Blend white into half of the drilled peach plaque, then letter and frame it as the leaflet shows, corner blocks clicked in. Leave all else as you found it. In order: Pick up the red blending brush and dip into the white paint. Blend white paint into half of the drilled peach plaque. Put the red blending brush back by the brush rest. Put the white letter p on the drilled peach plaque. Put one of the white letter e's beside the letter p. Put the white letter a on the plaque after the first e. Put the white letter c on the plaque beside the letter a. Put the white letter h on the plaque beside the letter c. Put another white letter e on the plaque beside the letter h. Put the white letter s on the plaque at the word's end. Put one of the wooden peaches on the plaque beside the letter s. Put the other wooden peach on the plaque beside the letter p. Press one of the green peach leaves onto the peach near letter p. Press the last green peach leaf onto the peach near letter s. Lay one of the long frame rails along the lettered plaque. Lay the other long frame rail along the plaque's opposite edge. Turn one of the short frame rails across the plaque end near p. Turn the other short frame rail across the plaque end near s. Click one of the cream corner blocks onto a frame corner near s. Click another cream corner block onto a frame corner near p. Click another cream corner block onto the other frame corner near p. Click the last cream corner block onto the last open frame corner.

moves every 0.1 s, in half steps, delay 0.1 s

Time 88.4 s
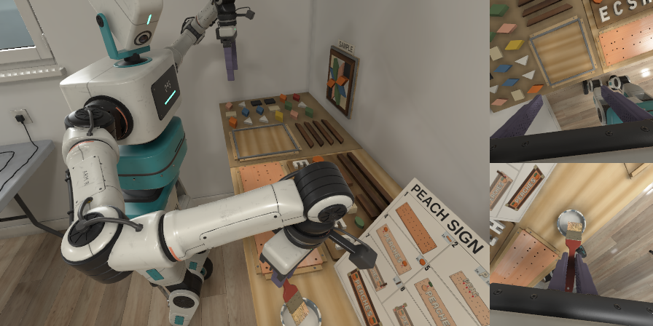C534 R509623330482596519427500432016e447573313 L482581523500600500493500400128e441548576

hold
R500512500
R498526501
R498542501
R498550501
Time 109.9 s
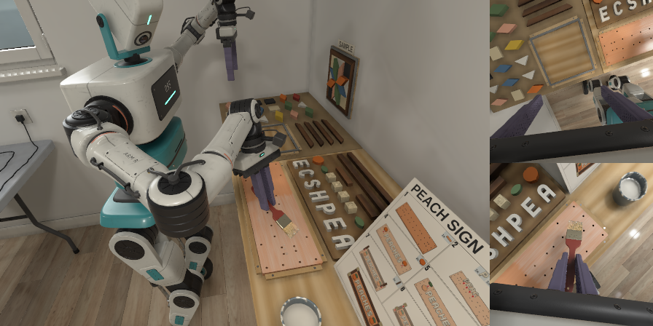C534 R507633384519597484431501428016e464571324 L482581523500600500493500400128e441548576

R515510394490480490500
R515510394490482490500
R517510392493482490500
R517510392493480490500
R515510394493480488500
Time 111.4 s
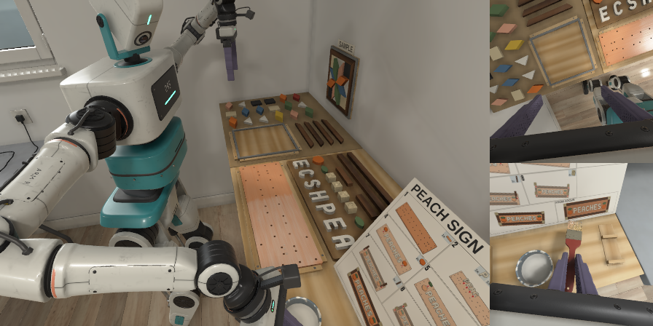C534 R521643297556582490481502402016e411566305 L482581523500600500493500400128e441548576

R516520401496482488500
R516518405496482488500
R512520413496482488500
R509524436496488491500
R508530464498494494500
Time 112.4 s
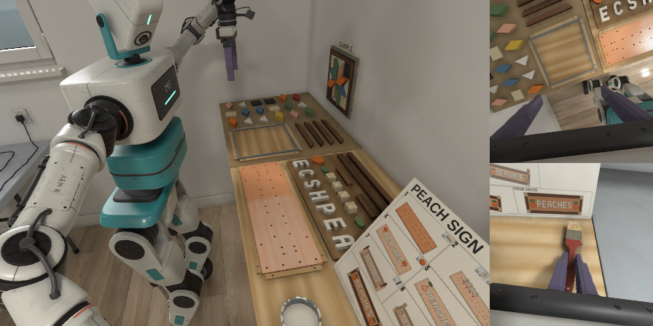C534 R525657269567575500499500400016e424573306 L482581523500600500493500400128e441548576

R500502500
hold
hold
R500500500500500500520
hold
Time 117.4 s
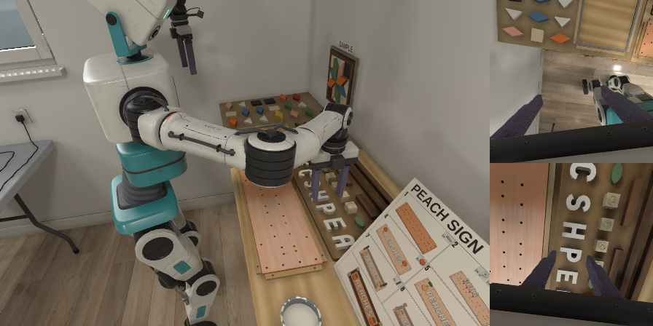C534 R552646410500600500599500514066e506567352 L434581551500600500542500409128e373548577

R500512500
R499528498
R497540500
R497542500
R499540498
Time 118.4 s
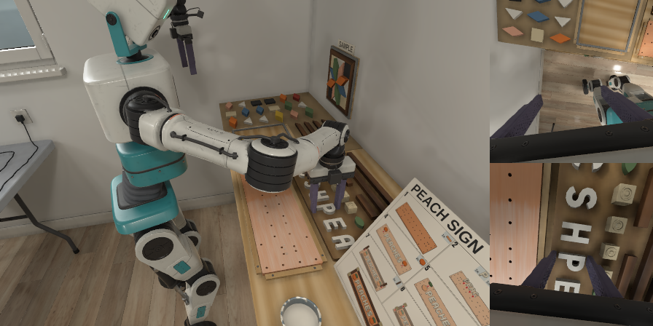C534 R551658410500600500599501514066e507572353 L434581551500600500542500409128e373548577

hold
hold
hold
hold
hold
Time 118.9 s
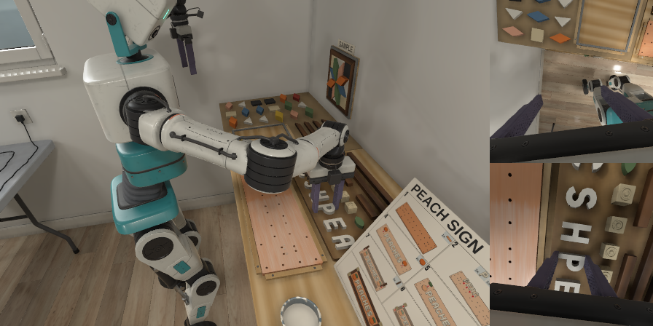C534 R551658410500600500599500514055e506572352 L434581551500600500542500409128e373548577

R500490500
R500478500
R498466504
R492462509
R467472530
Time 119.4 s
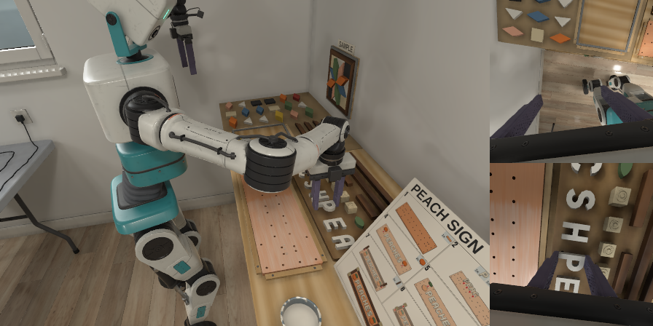C534 R551652410500600500599500514055e506570351 L434581551500600500542500409128e373548577

R444488552
R431496564
R426500568e517500530
R424500569e518496531
R426500571
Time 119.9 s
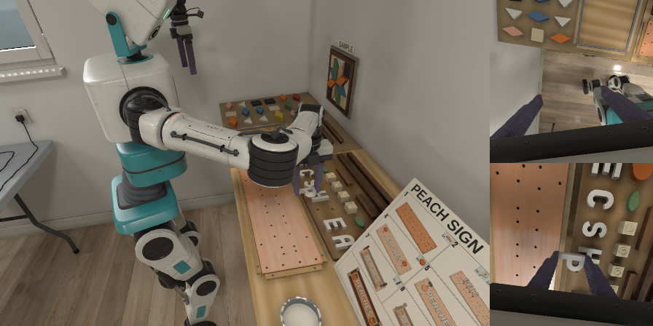C534 R534649426501600500599499514055e509569357 L434581551500600500542500409128e373548577

R426500571
R424502569
R424502569
R428502567
R439506556
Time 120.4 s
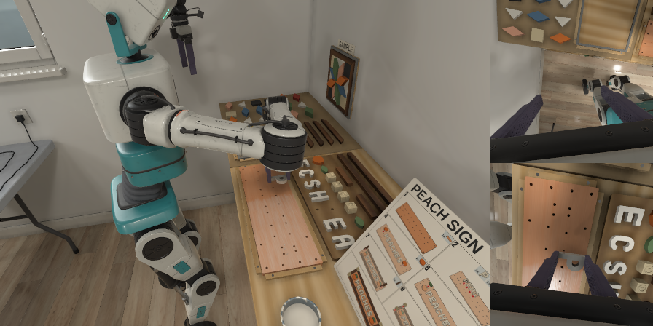C534 R514650445500600500599500514055e515572372 L434581551500600500542500409128e373548577

R456512541
R475520524
R490522510
R498514501
hold
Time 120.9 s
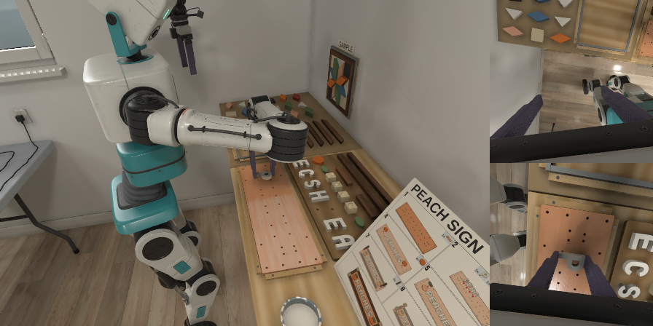C534 R505654452500600500599500514055e517575379 L434581551500600500542500409128e373548577

hold
hold
R500502500
R500506500500498500500
R500508500
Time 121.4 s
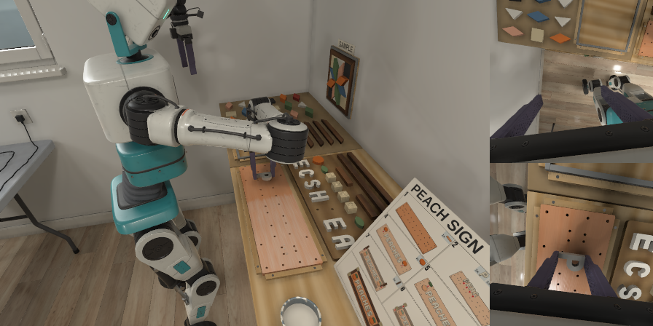C534 R505654452500600500599500514055e517575379 L434581551500600500542500409128e373548577

R500508500
R500510500
R500510500
R500510500
R500508500
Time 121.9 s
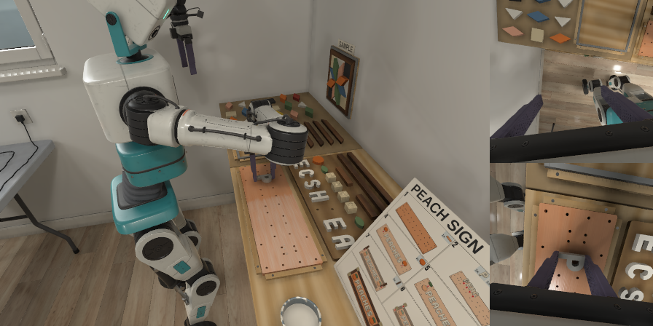C534 R506657452500600500599500515055e516576379 L434581551500600500542500409128e373548577

R500506500
hold
hold
R500502500500500500511
hold
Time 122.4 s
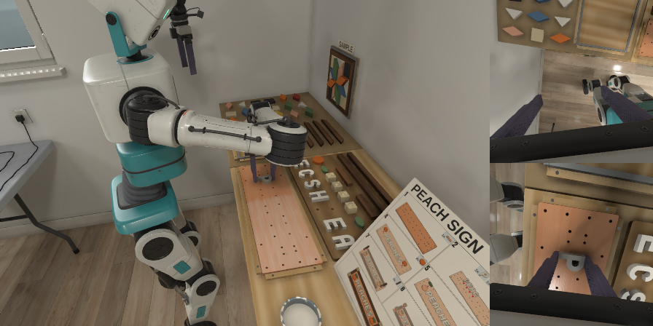C534 R506658452500600500599500515055e516577379 L434581551500600500542500409128e373548577

hold
hold
hold
hold
hold
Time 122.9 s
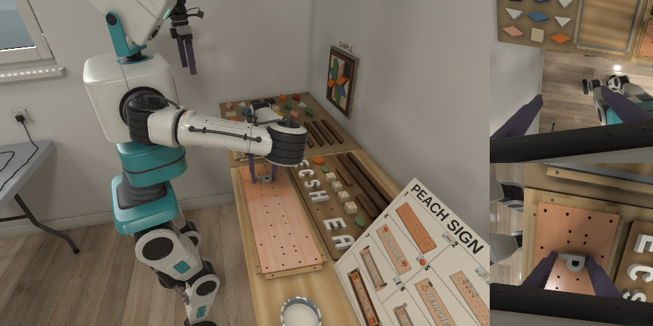C534 R506658452500600500599500515066e516577379 L434581551500600500542500409128e373548577

hold
R500488500e502484503
R501472502e503480500
R502452503e503474500
R512444506e503476500
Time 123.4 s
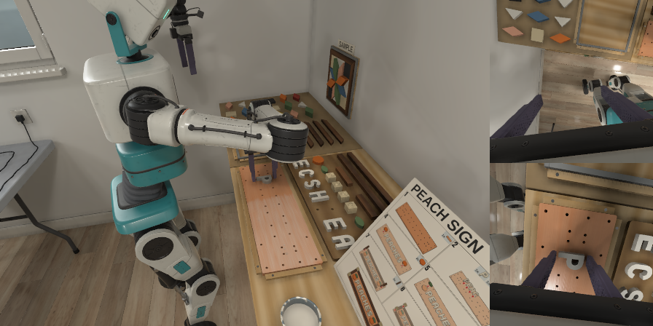C534 R506655452500600500599500515066e517574379 L434581551500600500542500409128e373548577

R540458520e505478516
R565478534e506488528
R580492543
R585498544
R586500545
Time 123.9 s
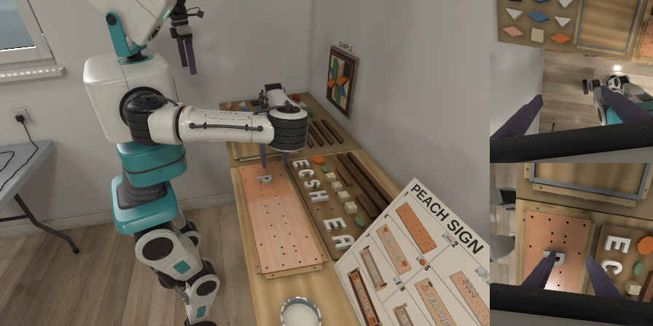C534 R518646459499600500599501515066e518570384 L434581551500600500542500409128e373548577

R585500544
R580506540
R569512536500502497500
R544520522
R519524508
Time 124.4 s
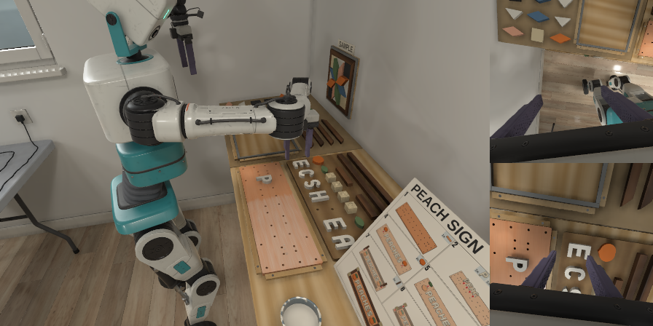C534 R541647471499600500599501514066e518572400 L434581551500600500542500409128e373548577

R506516501
R503506500
hold
hold
R500514500
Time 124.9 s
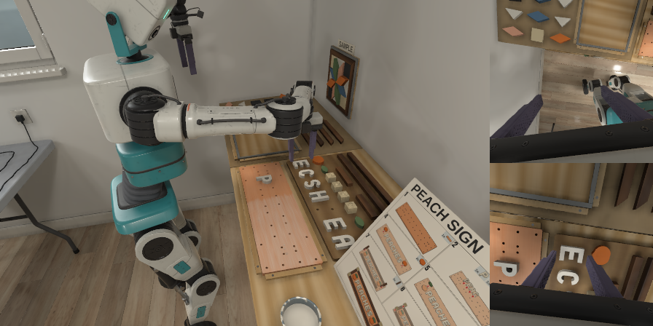C534 R542650471500600500599500514066e518573401 L434581551500600500542500409128e373548577

R500528500
R500534500
R500532500
R500520500
hold
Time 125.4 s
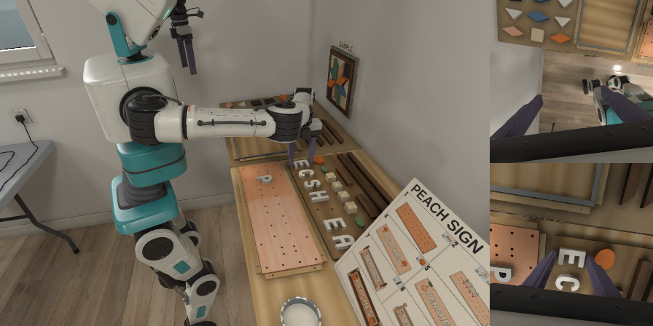C534 R542657471500600500599500514066e517576402 L434581551500600500542500409128e373548577

hold
R500500500500500500477
hold
hold
hold
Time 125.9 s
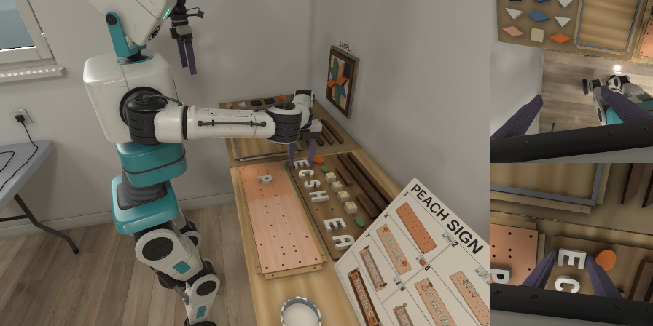C534 R542658471500600500599500514056e517576402 L434581551500600500542500409128e373548577

hold
hold
hold
hold
R500490500
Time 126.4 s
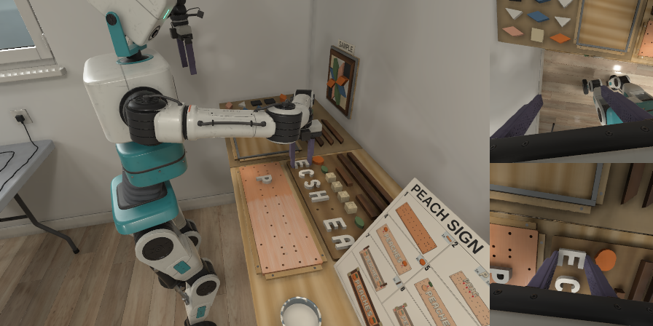C534 R542658471500600500599500514055e517576402 L434581551500600500542500409128e373548577

R500478500
R499468498
R495464494
R474472475
R448486454
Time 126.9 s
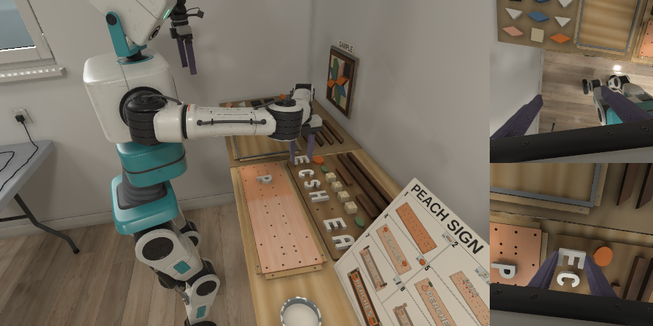C534 R541651470500600500599500514055e518573397 L434581551500600500542500409128e373548577

R434494439
R429498436
R425502434
R425502434e488494431
R427502432e486492438
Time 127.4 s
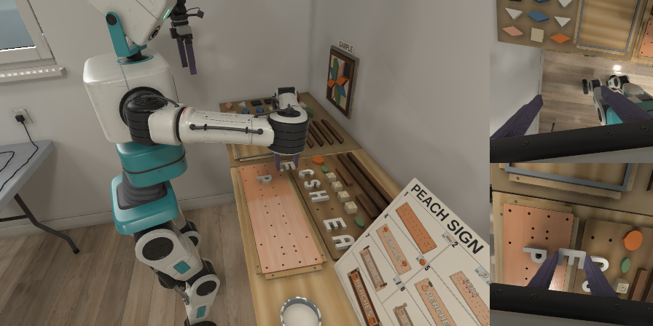C534 R523650454501600501599499514055e517571377 L434581551500600500542500409128e373548577

R430502437
R443508448
R457516462
R477522480
R491522492
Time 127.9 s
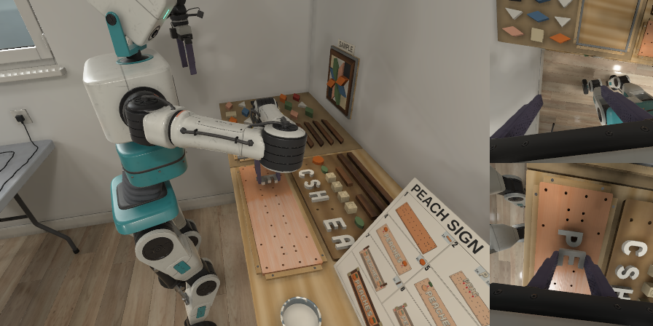C534 R509651440501600500599499514055e513572366 L434581551500600500542500409128e373548577

R498514497
hold
hold
R500500500
R500504500
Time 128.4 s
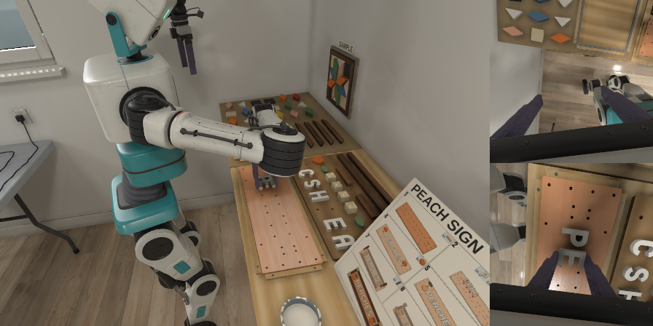C534 R507654439500600500599500514055e513573366 L434581551500600500542500409128e373548577

R500508500500498500500
R501508502
R501508502
R500510500
R499510498
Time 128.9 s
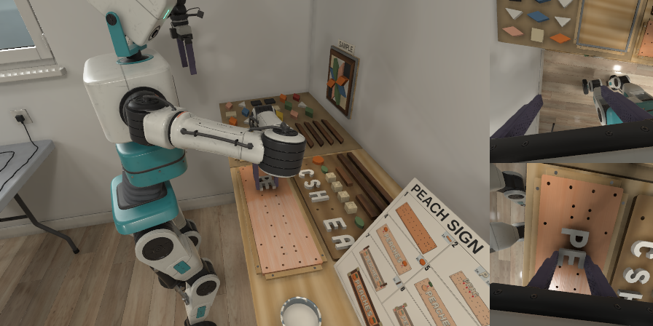C534 R508656439500600500599500515055e513574366 L434581551500600500542500409128e373548577

R500510500
R500508500
hold
hold
R500502500500500500511
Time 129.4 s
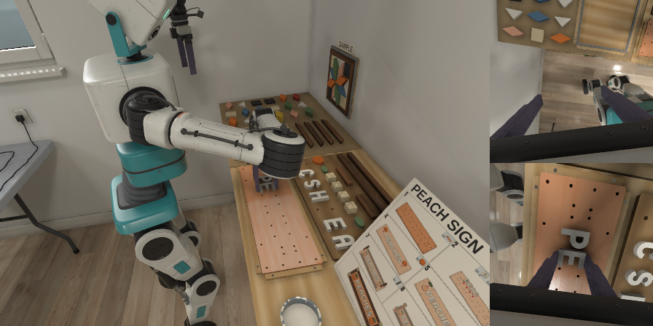C534 R507658439500600500599500515055e513575366 L434581551500600500542500409128e373548577

hold
hold
hold
hold
hold
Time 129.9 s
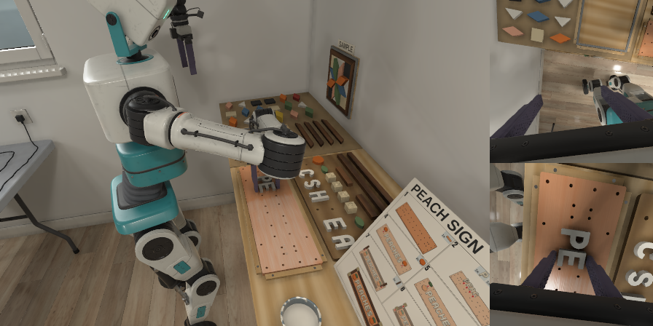C534 R507658439500600500599500515066e513575366 L434581551500600500542500409128e373548577

hold
hold
R500486500
R500470500
R504452495
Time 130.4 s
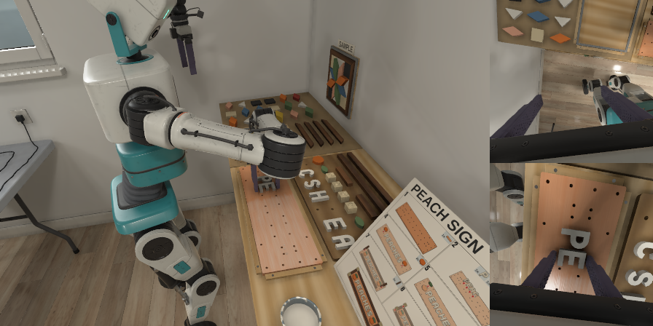C534 R507657439500600500599500515066e513574366 L434581551500600500542500409128e373548577

R511442484498500501500
R532458459496500501500
R551482434494500499500
R560496420494500499500e471482444
R563500418492500499500
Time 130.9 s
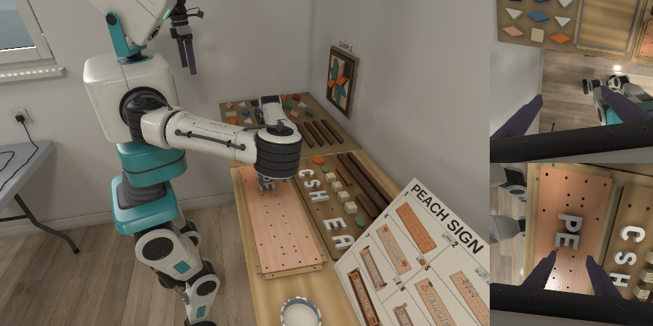C534 R516646429500600498599500515066e508568355 L434581551500600500542500409128e373548577

R563500418492500499500
R563500418492500499500
R563498418493502498500
R562498419493502498500
R562500419493500498500
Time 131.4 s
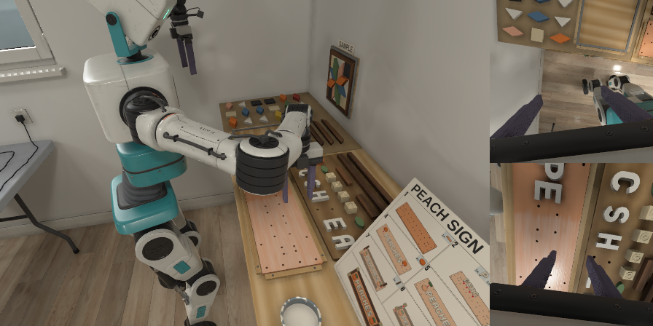C534 R531646408501600492599500515066e502567346 L434581551500600500542500409128e373548577

R563500418492500499500
R563498418492500499500
R563500420493500498500
R558504424493500498500
R552510433493500498500
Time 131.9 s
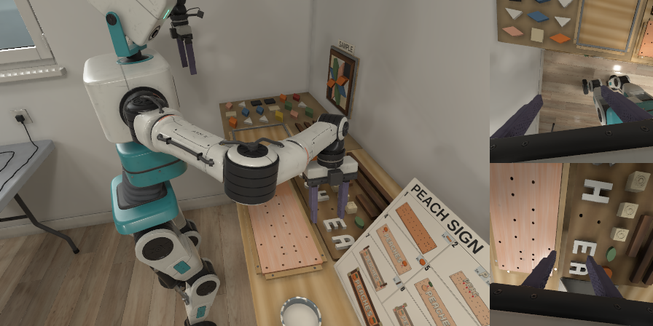C534 R550646384502599485599501515066e498567340 L434581551500600500542500409128e373548577

R533518458e505496504
R514524482e502500503
R505516496e501504502
Re500502500
hold
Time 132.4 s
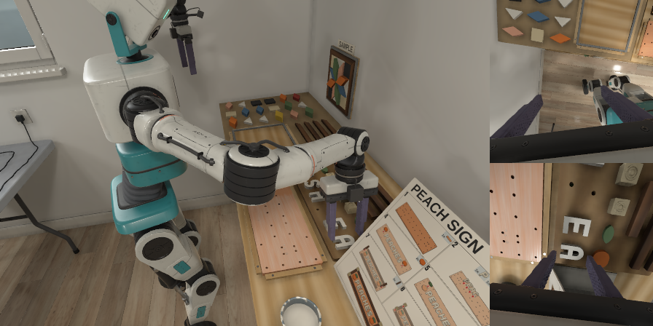C534 R556650376502598483599500515066e498567341 L434581551500600500542500409128e373548577

hold
R500514500
R500526500
R500532500
R500530500
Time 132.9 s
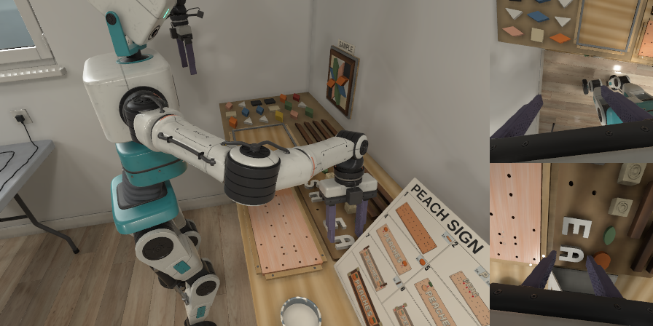C534 R556654376503598483599500515066e499569342 L434581551500600500542500409128e373548577

R500518500
R500506500
hold
R500500500500500500477
hold
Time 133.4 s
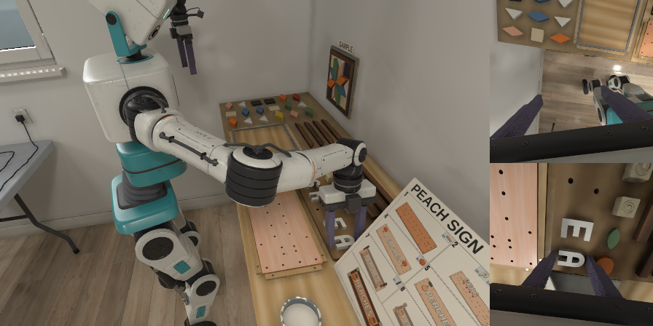C534 R556657376503598483599500515066e499569342 L434581551500600500542500409128e373548577

hold
hold
hold
hold
R500490500
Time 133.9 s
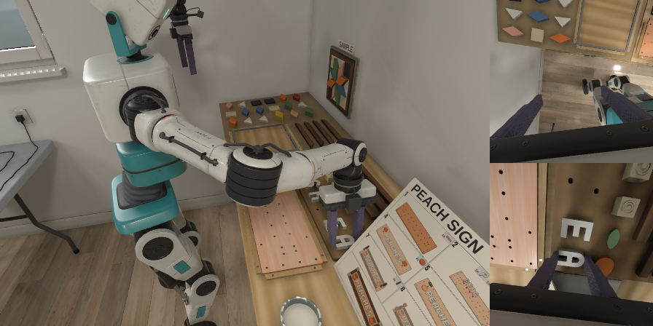C534 R556657376503598483599500515055e499569342 L434581551500600500542500409128e373548577

R498480501
R498468501
R493462508
R474472529
R452486553
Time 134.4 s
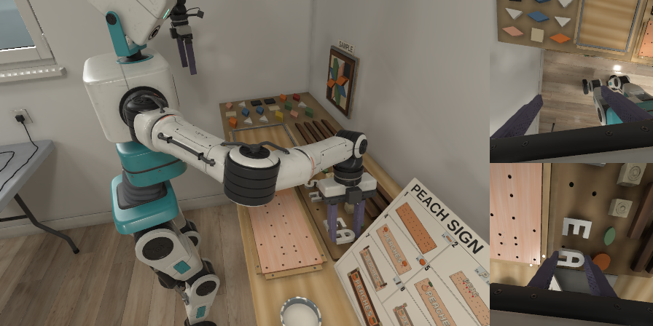C534 R556651377503598483599500515055e498568341 L434581551500600500542500409128e373548577

R440496567
R434500572
R432500573e517498520
R434500575e522498526
R434500575e524498529
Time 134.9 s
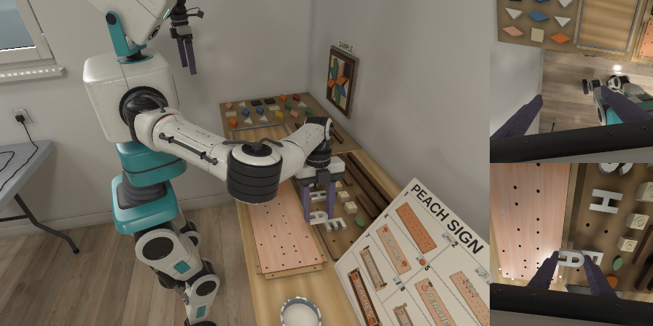C534 R538649396503598482599499515055e501567345 L434581551500600500542500409128e373548577

R432502573
R432500573
R432500576
R434500575
R437502570
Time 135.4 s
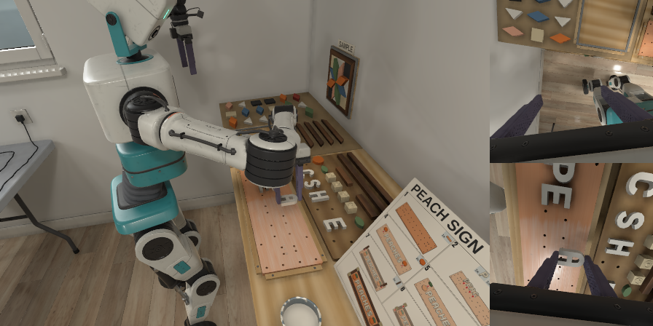C534 R519649417503598482599500515055e509569357 L434581551500600500542500409128e373548577

R449508558
R462514543
R478520524
R492522509
R498514501
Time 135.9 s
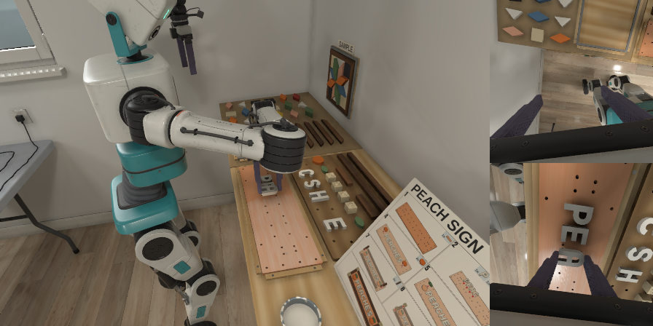C534 R509652428503598482599500515055e513572367 L434581551500600500542500409128e373548577

hold
R500500500
hold
hold
R500502500
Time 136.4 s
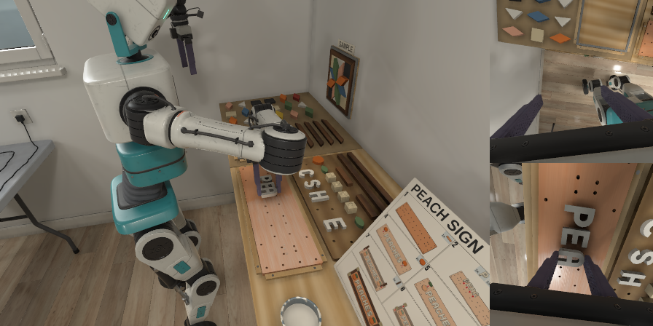C534 R509654429503598483599500515055e513573367 L434581551500600500542500409128e373548577

R500504500
R500508500
R500508500
R500508500
R500510500
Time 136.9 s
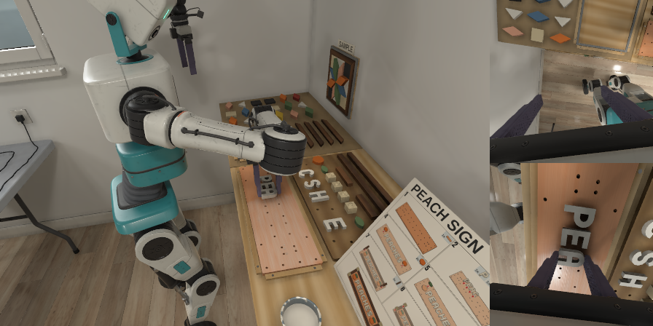C534 R509655429503598483599500515055e513574367 L434581551500600500542500409128e373548577

R500512500
R500510500
R500506500
hold
hold
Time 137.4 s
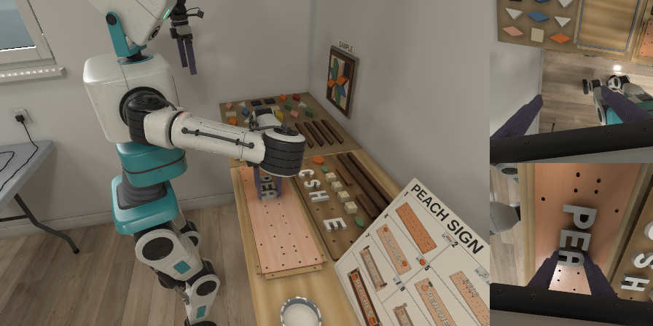C534 R509657429503598483599500515055e513575367 L434581551500600500542500409128e373548577

R500502500500500500511
hold
hold
hold
hold
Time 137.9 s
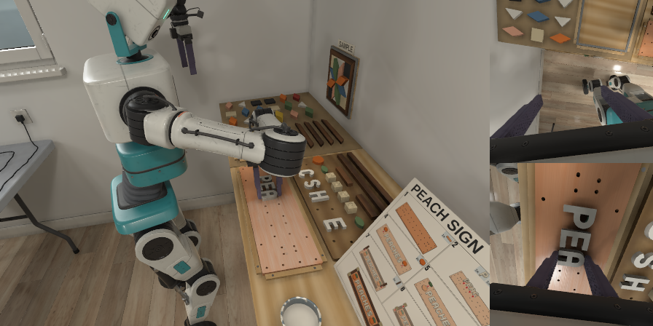C534 R509657429503598483599500515066e513575367 L434581551500600500542500409128e373548577

hold
hold
hold
R500486500
R501470502e502480496
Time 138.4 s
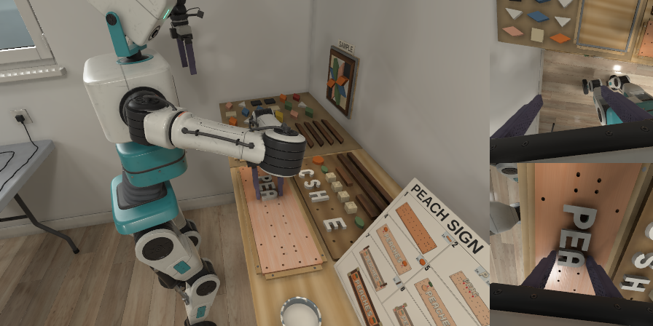C534 R509657429503598483599500515066e513574367 L434581551500600500542500409128e373548577

R505454504e503472500
R513444510501500502500
R540458530506500501500
R566482548508500501500
R579496558511500502500
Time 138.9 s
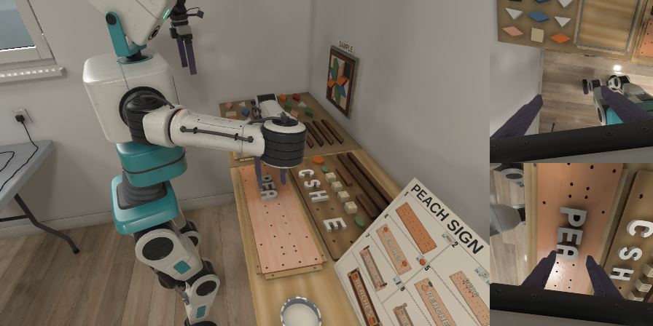C534 R515646433502599486599500515066e515569370 L434581551500600500542500409128e373548577

R581500562511500502500
R582500559511500502500
R580500560513500500500
R575506556512500499500
R567512550512500499500
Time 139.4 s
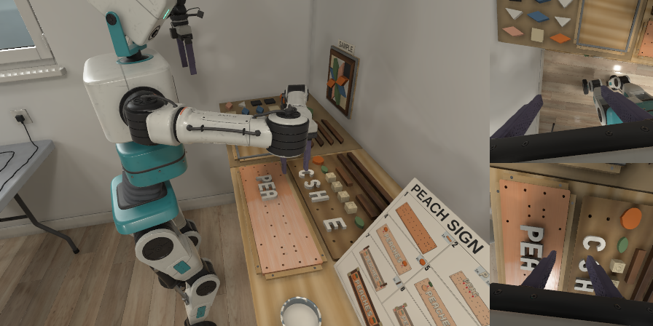C534 R537646450499600496599501515066e518571382 L434581551500600500542500409128e373548577

R544520532
R520524513
R505518504
hold
hold
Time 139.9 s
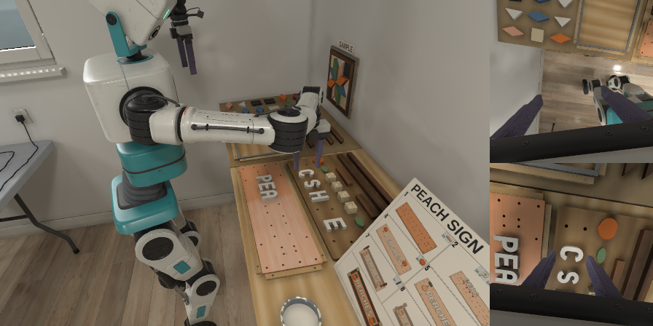C534 R545650455499600500599501515066e518573386 L434581551500600500542500409128e373548577

hold
R500514500
R500528500
R499534498
R502530499
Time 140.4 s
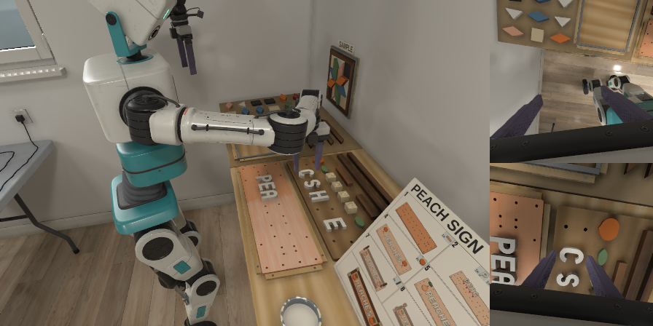C534 R545654456500600500599500515066e518575387 L434581551500600500542500409128e373548577

R500520500
R500506500
hold
R502498499500500500477
hold
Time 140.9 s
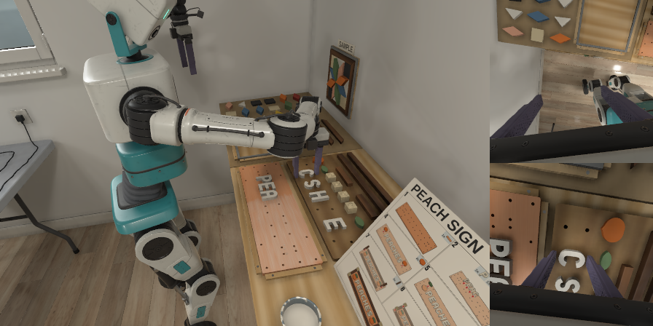C534 R545658455500600500599500515066e518576387 L434581551500600500542500409128e373548577

R500500500
hold
hold
hold
hold
